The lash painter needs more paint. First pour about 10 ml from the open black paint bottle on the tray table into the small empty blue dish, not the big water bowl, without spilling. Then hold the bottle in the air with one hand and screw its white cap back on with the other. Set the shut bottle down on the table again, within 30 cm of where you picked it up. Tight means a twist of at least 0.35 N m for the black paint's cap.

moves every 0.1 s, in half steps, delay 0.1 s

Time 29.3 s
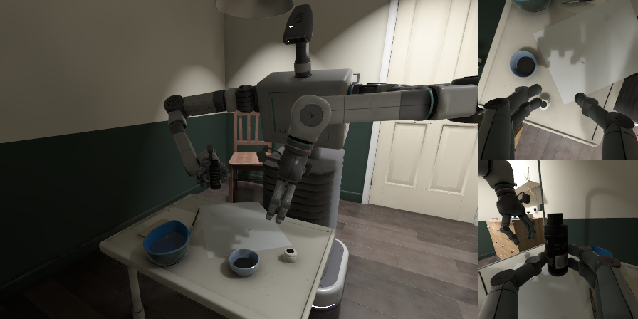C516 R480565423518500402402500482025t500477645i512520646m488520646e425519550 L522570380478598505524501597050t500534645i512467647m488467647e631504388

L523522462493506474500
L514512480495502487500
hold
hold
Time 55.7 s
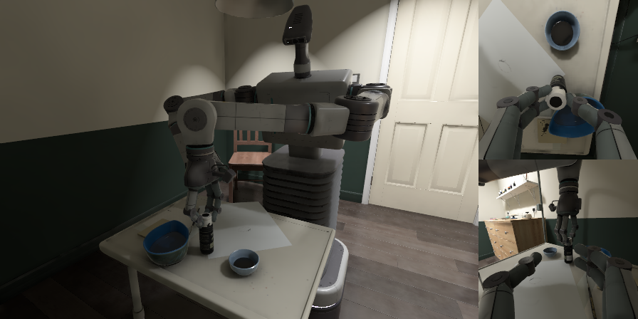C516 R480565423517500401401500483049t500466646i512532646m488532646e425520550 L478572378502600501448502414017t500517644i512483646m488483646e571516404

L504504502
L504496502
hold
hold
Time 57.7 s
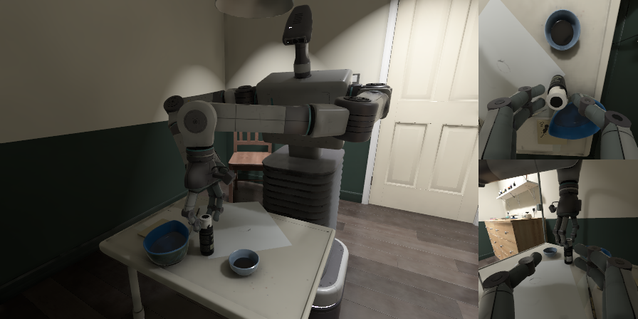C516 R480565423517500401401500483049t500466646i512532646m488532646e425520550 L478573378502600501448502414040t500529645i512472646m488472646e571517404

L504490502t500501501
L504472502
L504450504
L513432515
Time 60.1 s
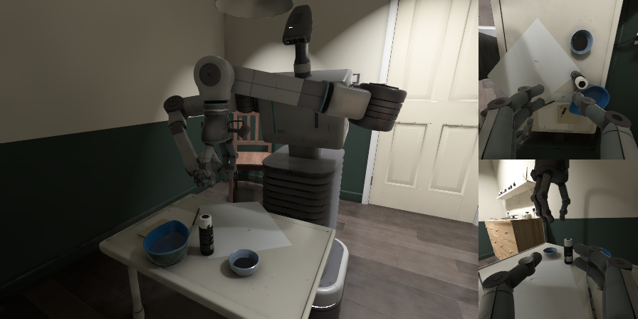C516 R480565423517500401401500483049t500466646i512532646m488532646e425520550 L486551391502600501448502414042t500530646i512471647m488472646e581509397

hold
hold
hold
hold
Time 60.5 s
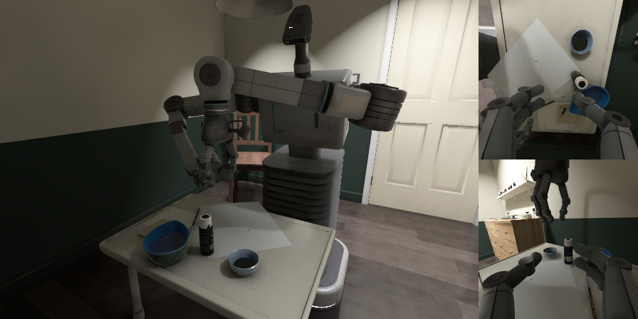C516 R480565423517500401401500483049t500466646i512532646m488532646e425520550 L486551391502600501448502414042t500530646i512471647m488472646e581509397

done
